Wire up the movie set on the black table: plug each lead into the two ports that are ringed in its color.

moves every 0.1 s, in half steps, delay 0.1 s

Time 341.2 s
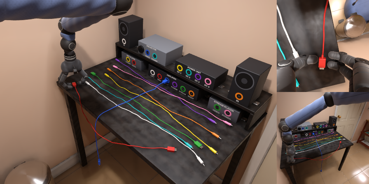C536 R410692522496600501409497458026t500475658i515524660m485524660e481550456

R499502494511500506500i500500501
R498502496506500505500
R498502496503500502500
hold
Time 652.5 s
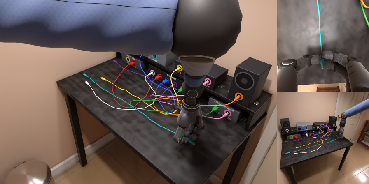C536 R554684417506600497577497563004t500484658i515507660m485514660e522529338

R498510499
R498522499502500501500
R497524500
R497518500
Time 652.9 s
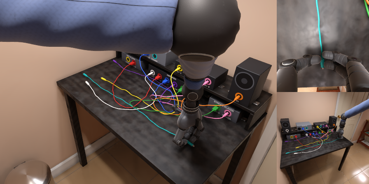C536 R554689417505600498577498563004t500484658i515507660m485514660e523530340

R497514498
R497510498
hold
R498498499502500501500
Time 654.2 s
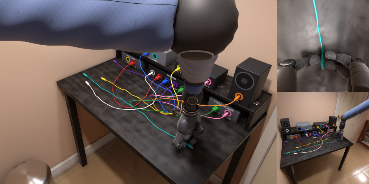C536 R554692417504600498577498563015t500480658i515516660m485518660e523530342

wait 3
R497500498t500501500
hold
R498500499
hold
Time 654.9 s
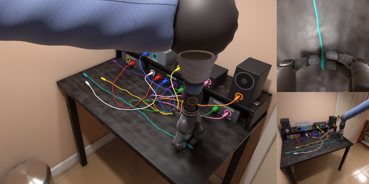C536 R554692417504600499578498563018t500479658i515519660m485520660e523530342

Rt500500501i500501501
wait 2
R498500499500496500500
R498500499501492498500e501508506
R500500497501490498500t500499501
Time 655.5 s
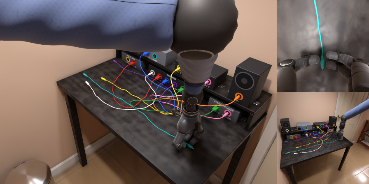C536 R554692417504600499576497565018t500479658i515519660m485520660e523530341

R500500497498490499500i500502501
hold
R500500497500498500500t500499502
hold
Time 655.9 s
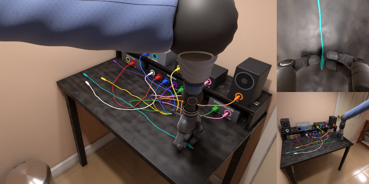C536 R554692417505600499573498569018t500479658i515520660m485520660e523530342

R498500496
Ri500501501
hold
Rt500503501i500497501m500496500
Rt500504500i500495500m500495500
Rt500504500i500495500
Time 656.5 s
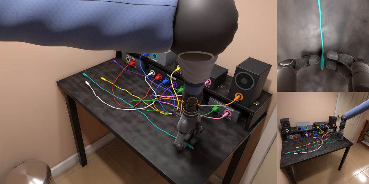C536 R554692417504600499572498569015t500481659i515519660m485518660e523530341

Rt500503500i500495500m500495500
Rt500503500i500495500m500495500
Ri500495500m500495500
Rt500498500i500495500m500501500
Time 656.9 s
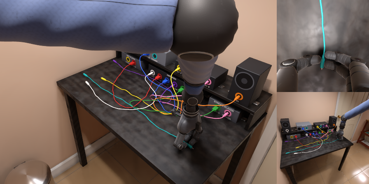C536 R554692417504600499572498569006t500485658i515513660m485514660e523530341

Ri500495500
Ri500495500
Ri500495501
hold
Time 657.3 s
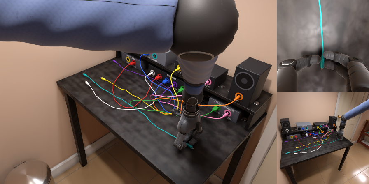C536 R554692417505600499572497569006t500483658i515509660m485514660e523530341

Rt500504498i500498498m500496498
Rt500514493i500491494m500489494
Rt500522487i500485490m500482490
Rt500523485i500482488m500481489
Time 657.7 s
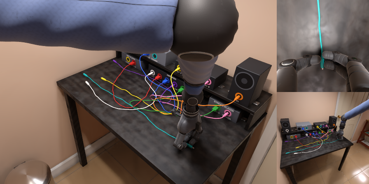C536 R554692417505600499572497569003t500484657i515507659m485513659e523530341

R498492499t500520487i500482489m500482490
R498484499t500521486
R497474498t500522485i500481489m500481490
R497468498i500480488m500481489
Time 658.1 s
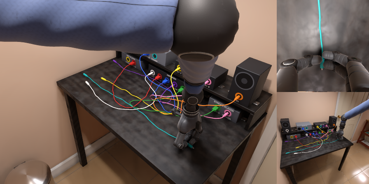C536 R554691417505600499572497569001t500486658i515507659m485512659e523530341

R497470498
R497476500t500523483m500480488
R498486499
hold
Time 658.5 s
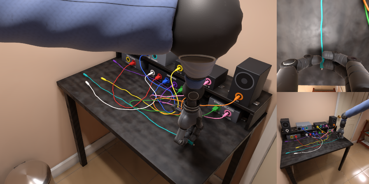C536 R554685417505600499572497569000t500486658i515507660m485511660e522528337

hold
hold
R498474499
R498450499500496500500e498496480
